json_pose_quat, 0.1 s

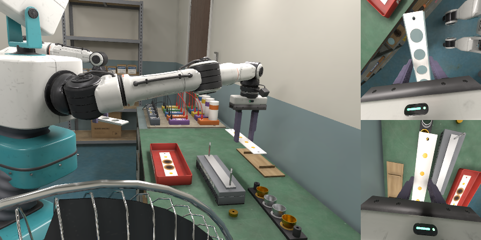R 555 -529 159, 1 1 -100, -61 79 0, 47. L 452 86 161, 0 0 -100, -100 0 0, 55. Base. Camera -436 -722 483, 87 41 -26, 44 -90 5
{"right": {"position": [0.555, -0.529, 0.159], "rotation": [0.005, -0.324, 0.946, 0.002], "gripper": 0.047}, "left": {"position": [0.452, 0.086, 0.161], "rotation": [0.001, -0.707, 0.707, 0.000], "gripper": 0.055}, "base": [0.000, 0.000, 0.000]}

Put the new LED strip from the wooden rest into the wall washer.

{"right": {"position": [0.557, -0.527, 0.159], "rotation": [0.002, -0.324, 0.946, 0.001], "gripper": 0.041}, "left": {"position": [0.453, 0.087, 0.161], "rotation": [-0.001, -0.707, 0.707, -0.001], "gripper": 0.049}, "base": [-0.008, 0.000, -0.019]}
